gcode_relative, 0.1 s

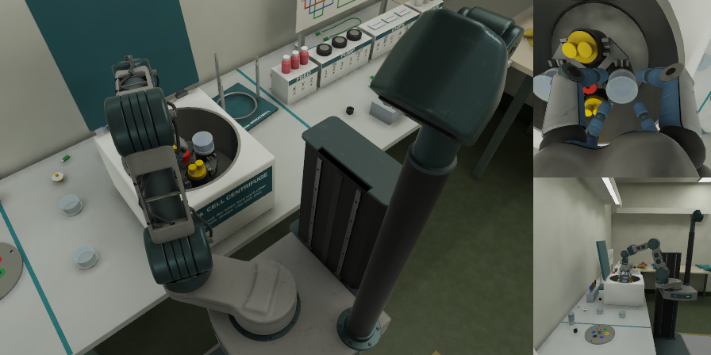R 38 -470 228, 0 0 -100, 71 -70 0, 68, tips 0 -43 157, 44 0 157, 0 44 157, -44 0 157. Base. Camera 279 302 1053, -39 -51 -77, -78 62 -1

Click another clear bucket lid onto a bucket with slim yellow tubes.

G91 G1 X1.5 Y0.1 Z9.8 A0.0 B0.0 C0.0 S79.4
